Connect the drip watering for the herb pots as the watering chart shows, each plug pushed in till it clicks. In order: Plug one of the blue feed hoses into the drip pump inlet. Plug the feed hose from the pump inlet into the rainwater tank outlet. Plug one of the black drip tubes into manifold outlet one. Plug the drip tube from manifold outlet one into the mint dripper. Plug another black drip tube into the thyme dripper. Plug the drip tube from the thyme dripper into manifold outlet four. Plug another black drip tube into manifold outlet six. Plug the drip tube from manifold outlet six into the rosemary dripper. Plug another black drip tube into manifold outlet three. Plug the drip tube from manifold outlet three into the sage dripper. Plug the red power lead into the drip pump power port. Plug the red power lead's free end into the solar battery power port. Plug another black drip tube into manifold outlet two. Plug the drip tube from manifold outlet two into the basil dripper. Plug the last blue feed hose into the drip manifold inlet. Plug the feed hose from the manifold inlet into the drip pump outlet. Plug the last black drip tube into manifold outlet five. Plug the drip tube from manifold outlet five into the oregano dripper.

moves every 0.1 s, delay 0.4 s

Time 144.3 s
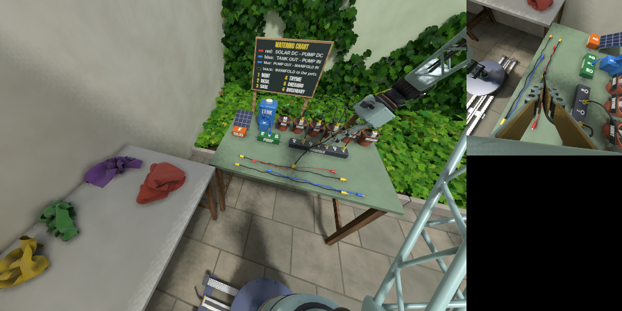C547 R626634404447585502505500600005e619490324

R475489527
R472491527501501499500
R471495527501502499500
R470498526
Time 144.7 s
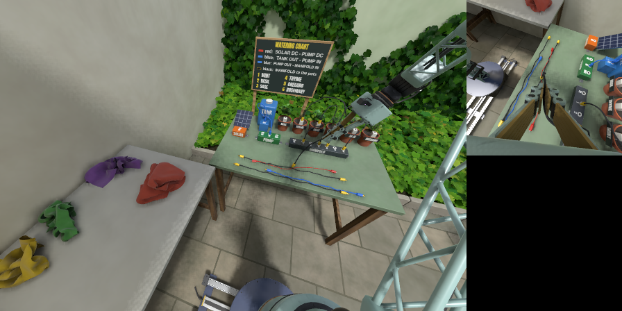C547 R623632408448585502505500600005e616490326

R470501526501502499500
R471504526
R474509524501502499500
R482518521
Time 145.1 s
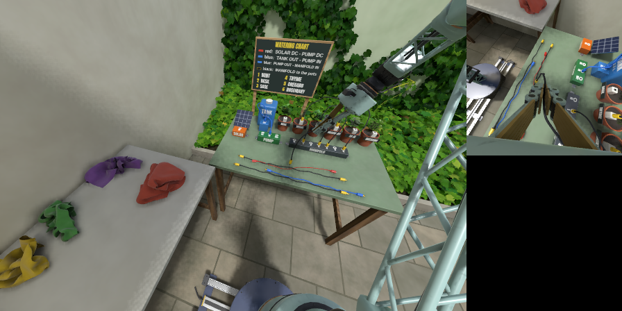C547 R611628420450587502506501600005e608489331

R498526512502502499500
R514532502
R522533495501502499500
R525533494
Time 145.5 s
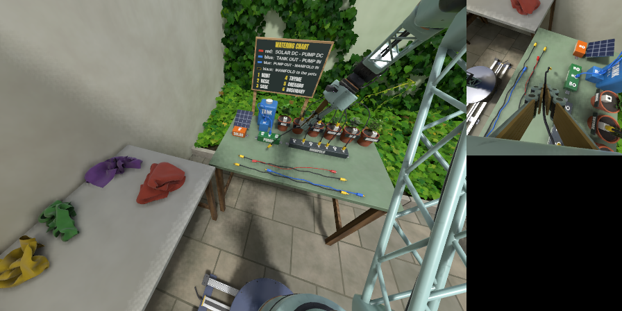C547 R598631432452588503508502600005e600494339

R525531493500502498500
R525531493500502497500
R524531493
R524531493500501497500
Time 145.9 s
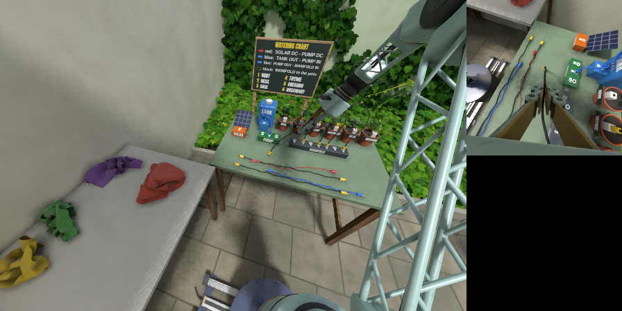C547 R603644433453588504510501599005e606501343

R524531492500502497500
R525530492
R525531493500501497500
R521531494500501497500
